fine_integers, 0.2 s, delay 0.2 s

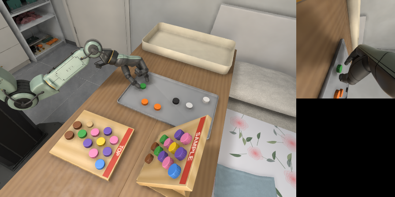R 548 414 37, 71 -26 -65, 36 93 3, 23, tips 19 27 149, 20 86 150, 8 52 89, -13 48 80. Base. Camera 768 -104 574, -21 61 -76, 92 39 5
54806,41379,3664,4359,22424,-1615,2302,1943,2681,14896,1974,8584,15009,814,5202,8915,-1346,4804,7981,0,0,0

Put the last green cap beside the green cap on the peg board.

54829,41406,2861,4332,22440,-1583,2033,1943,2981,14896,1974,8384,15009,815,5192,8869,-1346,4803,7947,1,4,1
